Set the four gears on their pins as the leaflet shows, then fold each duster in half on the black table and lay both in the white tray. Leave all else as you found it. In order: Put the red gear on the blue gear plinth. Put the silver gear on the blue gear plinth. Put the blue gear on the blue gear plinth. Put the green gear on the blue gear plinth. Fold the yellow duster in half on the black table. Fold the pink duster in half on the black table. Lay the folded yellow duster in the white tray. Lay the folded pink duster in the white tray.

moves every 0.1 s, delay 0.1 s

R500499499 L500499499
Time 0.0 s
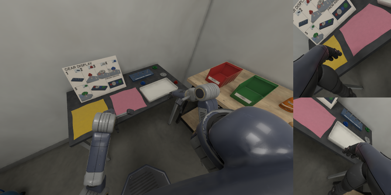C549 R543623340500600500456500590096t515488623i521606624m504606625r487607622l472604602e573629271 L453633316500600500544500410096t515512623i521394624m504394625r487393622l472396602e449634236 E474549

hold
L499498500501500500500
L498495502502501499500
R499499498 L498492505503501499500
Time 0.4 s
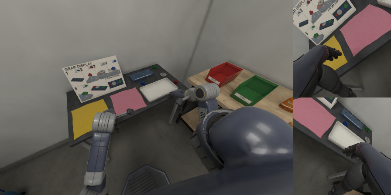C549 R543623340500600500456500590096t515488623i521606624m504606625r487607622l472604602e573629271 L453632317501600501544501410096t515512623i521394624m504394625r487393622l472396602e449634236 E474549

L498489507505501499500e494498507
L497486509506501498500e490498508
L495482510506502498500e490497510
L494479511507503499500e489496511
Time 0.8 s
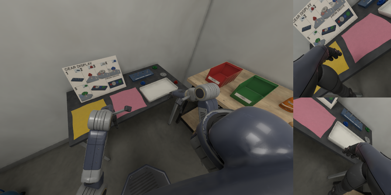C549 R543623340500600500456500590096t515488623i521606624m504606625r487607622l472604602e573629271 L452626321503600509542507410096t515512623i521394624m504394625r487393622l472396602e446633240 E474549

L493477512509503499500e487496511
L491475512510503499500e484495511
L489473512510503500500e481493511
L488472511510503500500e478492510
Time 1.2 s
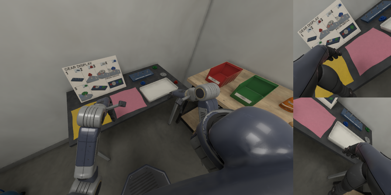C549 R543623340500600500456500590096t515488623i521606624m504606625r487607622l472604602e573629271 L448615328504597523538519409096t515512623i521394624m504394625r487393622l472396602e439630245 E474549

L487472509510504501500e474492509
L485473507509504503500e471491507
L484474504508504504500e469490504
L483477502508505504500e467489500
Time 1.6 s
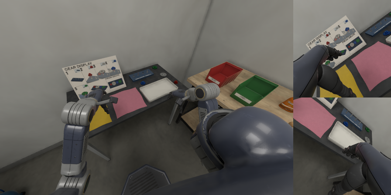C549 R543623340500600500456500590096t515488623i521606624m504606625r487607622l472604602e573629270 L442604332502594535531533411096t515512623i521394624m504394625r487393622l472396602e427626248 E474549

L482481499507505505500e464489496
L482485496505505505500e463487492
L481490494503505506500e463485488
L481495491501504506500e463485483
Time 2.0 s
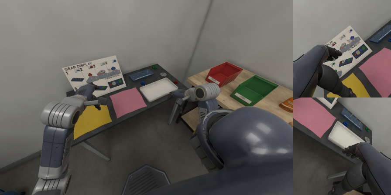C549 R543623340500600500456500590096t515488623i521606624m504606625r487607622l472604602e573629271 L433597332497590543521542412096t515512623i521394624m504394625r487393622l472396602e410621244 E474549

L480501487499503506500e464484479
L480506485497503505500e466484474
L480511482496503504500e469483470
L479515480494502504500e471483467
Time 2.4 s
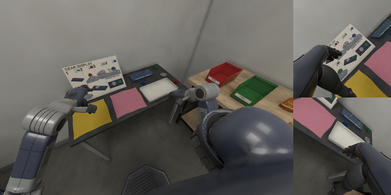C549 R543623340500600500456500590096t515488623i521606624m504606625r487607622l472604602e573629270 L424600325492591540513540409096t515512623i521394624m504394625r487393622l472396602e396614233 E474549

L480519477492502503500e475482466
L481522474491501501500e479482464
L481523472491500500500e483483463
L483524471491499499500e487483464
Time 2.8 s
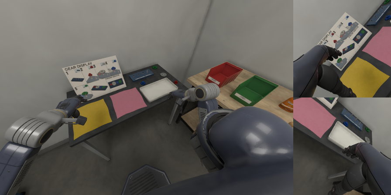C549 R543623340500600500456500590096t515488623i521606624m504606625r487607622l472604602e573629271 L416609314490595528511529405096t515512623i521394624m504394625r487393622l472396602e386606217 E474549

L485524470490498498500e490483465
L486523470490498498500e494484467
L488521470491498497500e497485469
L491519472492498496500e498486471
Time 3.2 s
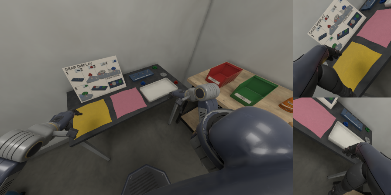C549 R543623340500600500456500590096t515488623i521606624m504606625r487607622l472604602e573629271 L410620301492599514515515402096t515512623i521394624m504394625r487393622l472396602e384599201 E474549

L493518474492497496500e499488475
L495515476493497497500e500489479
L496512479495498497500e502490482
L498510483496498497500e502492485
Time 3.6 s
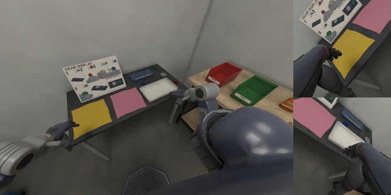C549 R543623340500600500456500590096t515488623i521606624m504606625r487607622l472604602e573629271 L407627290498600504519504402096t515512623i521394624m504394625r487393622l472396602e384594191 E474549

L499507487497498498500
L499504492498499499500
L500501496
L500500499499500500500
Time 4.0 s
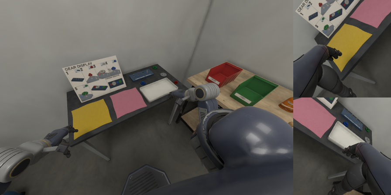C549 R543623340500600500456500590096t515488623i521606624m504606625r487607622l472604602e573629271 L407630286500600500521500402096t515512623i521394624m504394625r487393622l472396602e385594188 E474549

hold
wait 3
L501499499
L501499498
L501499498
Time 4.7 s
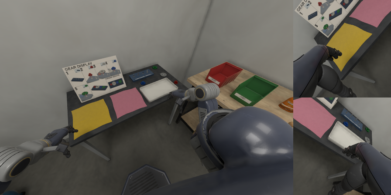C549 R543623340500600500456500590096t515488623i521606624m504606625r487607622l472604602e573629271 L407629286500600500521500402096t515512623i521394624m504394625r487393622l472396602e385593188 E474549

hold
hold
hold
R499499501
R494497503502499500500e507496504
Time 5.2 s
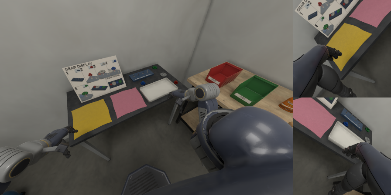C549 R543623341500600500456500590096t515488623i521606624m504606625r487607622l472604602e573629271 L407629286500600500521500402096t515512623i521394624m504394625r487393622l472396602e385593188 E474549

R487495507503497499500e515491507
R479494509504495499500e522486512
R472495508504494499500e526481516
R467497506504493500500e529476519
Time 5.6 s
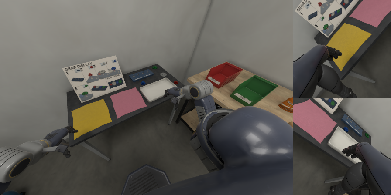C549 R534621345501600505450496587096t515488623i521606624m504606625r487607622l472604602e582623277 L407629286500600500521500402096t515512623i521394624m504394625r487393622l472396602e385593188 E474549

R464500502503492500500e529471521
R464504496501492501500e528467523
R467508491499493501500e525465523
R472512488498493501500e521465521
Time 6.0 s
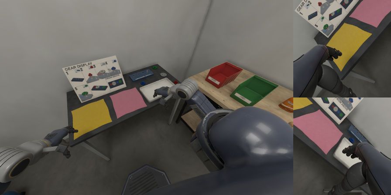C549 R518623344501600506440495580096t515488623i521606624m504606625r487607622l472604602e594608287 L407629286500600500521500402096t515512623i521394624m504394625r487393622l472396602e385593188 E474549

R478514486497494501500e517466519
R485513486496496501500e513470516
R490511488496498501500e508476512 L501499499
R495508491497499500500e505484508
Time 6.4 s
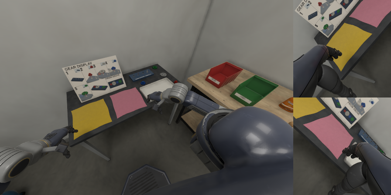C549 R510628338500600501435499576096t515488623i521606624m504606625r487607622l472604602e600595294 L407629286500600500521500402096t515512623i521394624m504394625r487393622l472396602e385593188 E474549

R498504495499499500500e502492503
Re501497501
hold
hold
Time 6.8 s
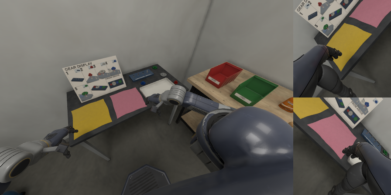C549 R510629337500600500435500576096t515488623i521606624m504606625r487607622l472604602e601593295 L407629286500600500521500402096t515512623i521394624m504394625r487393622l472396602e385593188 E474549

hold
hold
hold
R501499498
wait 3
E507501
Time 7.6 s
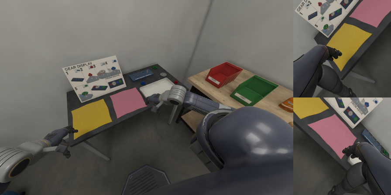C549 R510629337500600500435500576096t515488623i521606624m504606625r487607622l472604602e601593295 L407629286500600500521500402096t515512623i521394624m504394625r487393622l472396602e385593188 E474549

E530505
E560510
E584513
E589514
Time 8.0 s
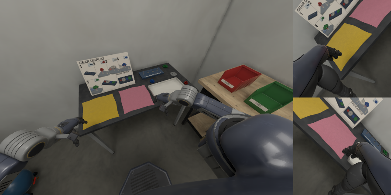C551 R532629333500600500452500588096t515488623i521606624m504606625r487607622l472604602e613592273 L421629304500600500500500400096t515512623i521394624m504394625r487393622l472396602e379593213 E486550

E572511
hold
hold
hold
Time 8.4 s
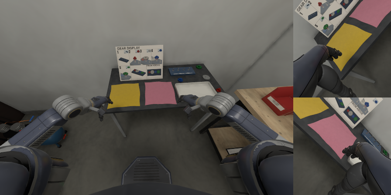C553 R556628322500600500474500597096t515488623i521606624m504606625r487607622l472604602e620591245 L441628321500600500476500403096t515512623i521394624m504394625r487393622l472396602e379592243 E500553

hold
hold
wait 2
B501499499
B506494497
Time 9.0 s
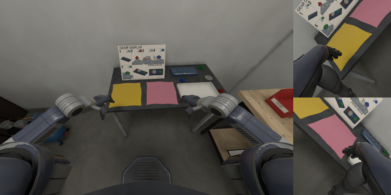C553 R557628322500600500475500597096t515488623i521606624m504606625r487607622l472604602e620591244 L442628322500600500475500403096t515512623i521394624m504394625r487393622l472396602e379592244 E500553

B514487493
B522480488
B529474484
B535468482
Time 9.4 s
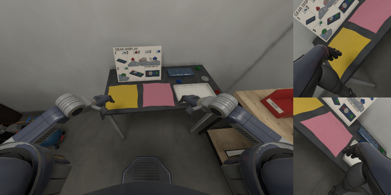C553 R557628323500600500475500597096t515488623i521606624m504606625r487607622l472604602e621591245 L442628322500600500475500403096t515512623i521394624m504394625r487393622l472396602e380592245 E500553

B540463479
B543459477
B545457475
B547455474
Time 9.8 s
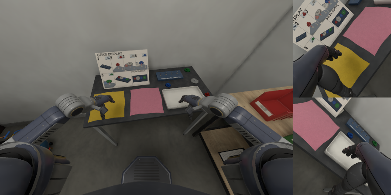C553 R557628322500600500475500597096t515488623i521606624m504606625r487607622l472604602e621591244 L442628322500600500475500403096t515512623i521394624m504394625r487393622l472396602e379592244 E500553

B548455474
B547456474
B545458475
B542461478
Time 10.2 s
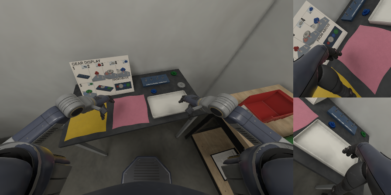C553 R557628322500600500475500597096t515488623i521606624m504606625r487607622l472604602e620591243 L442628321500600500475500403096t515512623i521394624m504394625r487393622l472396602e378592243 E500553

B537466480
B531471483
B525477486
B518483490
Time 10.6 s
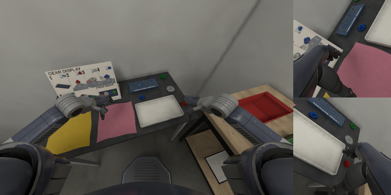C553 R556628321500600500475500597096t515488623i521606624m504606625r487607622l472604602e619591243 L441628321499600500475500403096t515512623i521394624m504394625r487393622l472396602e378592242 E500553

B511490494
hold
hold
R502506510500502500500t500501501i500499501m500498500r500498500l500499501 Lt500499500i500501500m500502500r500502500l500501501 B500500500
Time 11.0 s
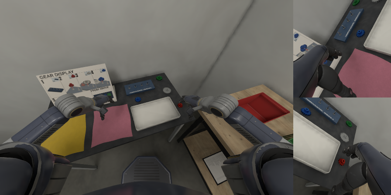C553 R556628322500600500475500597096t515488623i521606624m504606625r487607622l472604602e620591244 L442628321500600500475500403096t515512623i521394624m504394625r487393622l472396602e378592243 E500553

R508515525500504500500t500510501i500490501m500490500r500490500l500493504 Lt500490501i500510501m500510500r500510500l500507504
R512522536500506500500t500512501i500487501m500488500r500488500l500492504 Lt500488501i500513501m500512500r500512500l500508504
R514525540500507500500t500515501i500487500m500488500r500488500l501492504 Lt500485501i500513501m500512500r500512500l501508504
R513526540501507500500t500513500i500488500m500488500r500488500l501492503e491509523 Lt500487500i500512500m500512500r500512500l501508503
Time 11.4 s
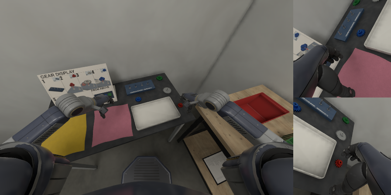C553 R561637336500600499483501599078t515501624i521592625m504594625r488594622l472596606e617595252 L442628322500600500475500403078t515499624i521408626m504406625r488406622l472404606e379592243 E500553

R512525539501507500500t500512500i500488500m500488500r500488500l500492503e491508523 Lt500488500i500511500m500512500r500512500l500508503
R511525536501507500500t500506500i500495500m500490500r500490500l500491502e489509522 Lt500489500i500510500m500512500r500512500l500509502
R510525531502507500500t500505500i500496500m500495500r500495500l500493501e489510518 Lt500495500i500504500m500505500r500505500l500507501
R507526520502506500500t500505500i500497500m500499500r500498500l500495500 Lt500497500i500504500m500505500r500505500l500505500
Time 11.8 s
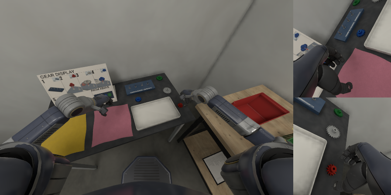C553 R566649352500600499493501600056t515511624i521582625m504582625r488582622l473585610e613599261 L442628322500600500475500403052t515486624i521420626m504420625r488419622l473415610e379592243 E500553

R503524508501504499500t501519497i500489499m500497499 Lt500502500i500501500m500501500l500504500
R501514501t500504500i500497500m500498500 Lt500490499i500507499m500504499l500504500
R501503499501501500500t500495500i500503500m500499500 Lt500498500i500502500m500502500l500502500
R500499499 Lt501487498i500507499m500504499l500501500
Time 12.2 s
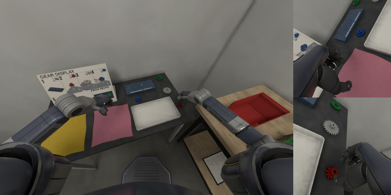C553 R567655355500600500497500600045t515519624i521577625m504580625r488581622l472583609e611602262 L442627322500600500475500403042t515481624i521425625m504423625r488422622l472420609e379592243 E500553

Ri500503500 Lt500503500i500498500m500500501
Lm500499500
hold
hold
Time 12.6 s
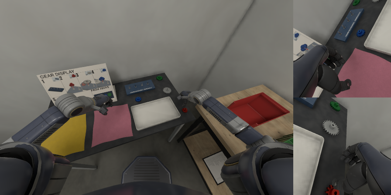C553 R567655355500600500497500600052t515513624i521580625m504580625r488581622l472583609e610602262 L442627322500600500475500403045t515483624i521423625m504423625r488422622l472420609e379592243 E500553

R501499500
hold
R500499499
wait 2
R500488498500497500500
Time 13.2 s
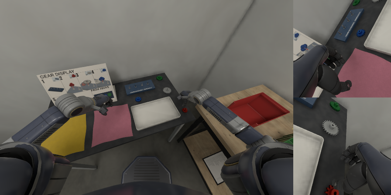C553 R567655355500600500497500600052t515513624i521580625m504580625r488581622l472583609e611602262 L442627322500600500475500403046t515484624i521423625m504423625r488422622l472420609e379592243 E500553

R501477495500493500500
R506479486500490500500
R510488476500488500500e515484478
R512500473500488500500
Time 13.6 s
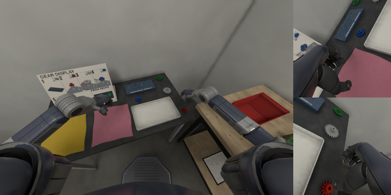C553 R570648349500600501483500599052t515513624i521580625m504580625r488581622l472583609e616596256 L442628322500600500475500403046t515484624i521423625m504423625r488422622l472420609e379592243 E500553

R511511476500489500500
R507518484499491500500
R503519493499493500500
R501512498500496500500
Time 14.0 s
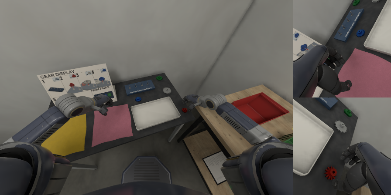C553 R573654343500600500469500595052t515513624i521580625m504580625r488581622l472583609e617596249 L442628322500600500475500403046t515484624i521423625m504423625r488422622l472420609e379592244 E500553

hold
hold
hold
hold
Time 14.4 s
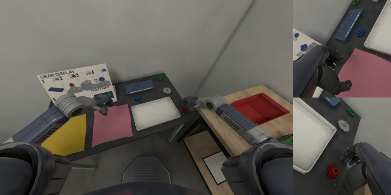C553 R573655342500600500468500595052t515513624i521580625m504580625r488581622l472583609e617596249 L442628322500600500475500403046t515484624i521423625m504423625r488422622l472420609e379592243 E500553

R500506501
R500512501
R500514500
R500513499
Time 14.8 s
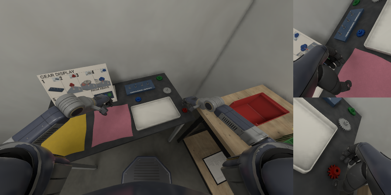C553 R573660343500600500468500595052t515513624i521580625m504580625r488581622l472583609e616598249 L442628322500600500475500403046t515484624i521423625m504423625r488422622l472420609e379592243 E500553

R500514499
R500515499
R500511499
R500506500
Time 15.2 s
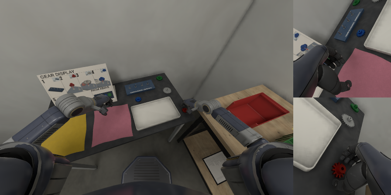C553 R573666343500600500468500595052t515513624i521580625m504580625r488581622l472583609e615601249 L442628322500600500475500403046t515484624i521423625m504423625r488422622l472420609e379592243 E500553

R500504499
R500506499
Rm500501500
Rt500501501
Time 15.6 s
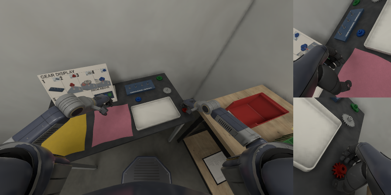C553 R573666344500600501468499595052t515512624i521579625m504580625r488581622l472583609e615601250 L442628322500600500475500403046t515484624i521423625m504423625r488422622l472420609e379592244 E500553

Ri500502501
Rt500502501m500501501
R501505498t500505500i500497500m500496500r500496500l500496500
R500498497i500495500m500495500r500495500e503496499
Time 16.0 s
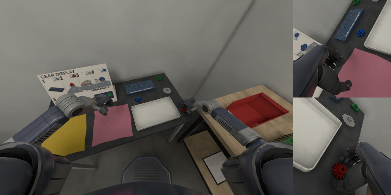C553 R573665344500600501468500595052t515512625i521579626m504581625r488580622l472582609e615601250 L442628322500600500475500403046t515484624i521423625m504423625r488422622l472420609e379592244 E500553

R500490496r500495500l500496500
R500489497t500505500i500495500m500495500r500495500l500495500
Rt500504500i500495500m500495500r500495500
Rt500504500i500495500m500495500r500495500l500495500
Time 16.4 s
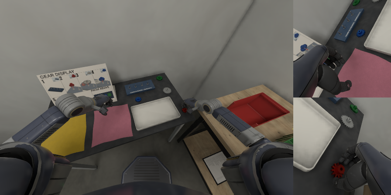C553 R573663342500600500469500595039t515519624i521572625m504573625r488574622l472576609e616599248 L442628322500600500475500403046t515484624i521423625m504423625r488422622l472420609e379592243 E500553

Rt500504500i500495500m500495500r500495500l500495500
Rt500504500i500495500m500495500r500495500l500495500
Rt500505500i500495500m500495500r500495500l500495500
Rt500505500i500494500m500495500r500495500l500495500
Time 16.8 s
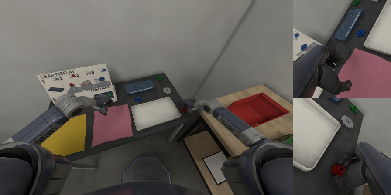C553 R573663342500600500468500595028t515524625i521565626m504567625r488567622l472570609e616599249 L442628322500600500475500403046t515484624i521423625m504423625r488422622l472420609e379592243 E500553

Rt500505500i500494500m500495500r500495500l500495500
Rt500505500i500494500m500495500r500495500l500494500
Rt500505500i500494500m500495500r500495500l501494500
Rt500501500i500499500m500495500r500495500l501494500
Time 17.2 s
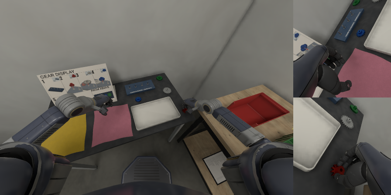C553 R573663342500600500468500595017t515528625i521560626m504561625r488561622l472562609e616599249 L442628322500600500475500403046t515484624i521423625m504423625r488422622l472420609e379592243 E500553

Rm500497500r500495500l500494500
Rt500508498i500494498m500499499r500494500l500495500
Rt501514496i500492497m500499498
R500497499t501512497
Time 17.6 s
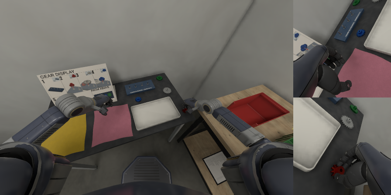C553 R573663342500600500468500595015t515530624i521558626m504560625r488554622l472556609e616599249 L442628322500600500475500403046t515484624i521423625m504423625r488422622l472420609e379592243 E500553

R500491499t501512497i499493498m500497499
R500480499m500496499
R499469499500501500500i499492498
R496460496500502500500
